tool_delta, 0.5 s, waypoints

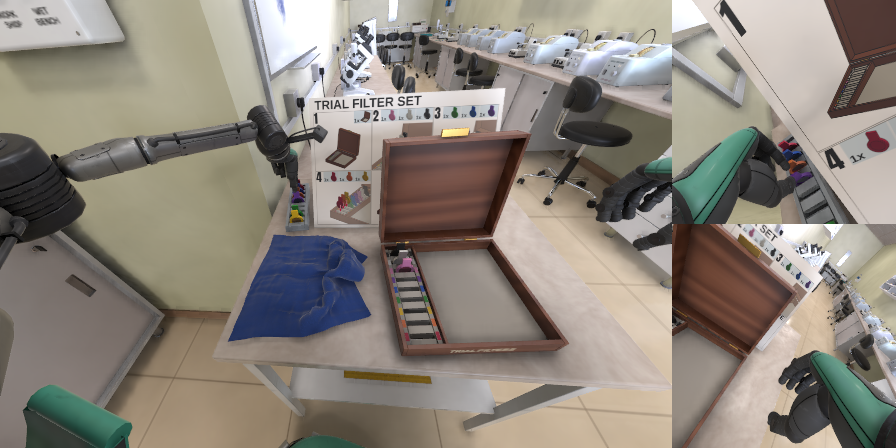R 404 245 235, 0 100 1, 4 -1 100, 40, tips 15 19 124, 21 74 125, 4 74 125, -12 75 122, -28 77 109. L -139 341 548, -1 100 -1, 9 -1 -100, 2, tips 15 -34 124, 16 -59 125, 7 -44 74, -10 -40 66, -21 -39 60. Base. Head 17 31. Camera 425, -4 67 74, 100 6 0

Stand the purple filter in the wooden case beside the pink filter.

R500500500500500500501t500500500i500500500m500500500r500500500l500500500 L500500519500500500501t500500500i500500500m500500500r500500500l500499500 B500500500 E500500
